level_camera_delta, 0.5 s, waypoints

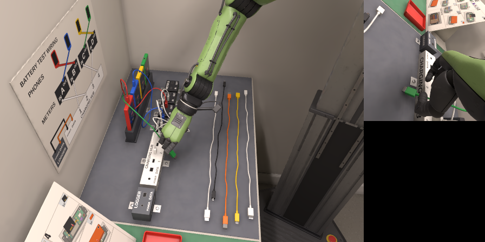R -35 772 614, -26 96 10, -46 -3 -89, 14, tips 17 27 106, 17 68 108, 6 43 74, -10 41 66. Base. Camera 824, 0 73 69, 100 0 0

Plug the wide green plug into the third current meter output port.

R499513501499510498501t500500500m500500501r500500500 B500500500
